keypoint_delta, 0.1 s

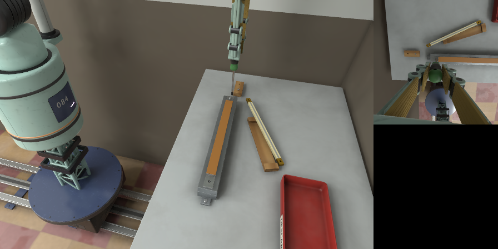R 147 360 716, 3 100 1, -37 2 -93, 32. Camera 600, 0 68 73, 100 1 0

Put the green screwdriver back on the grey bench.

R470495451524495478537498545
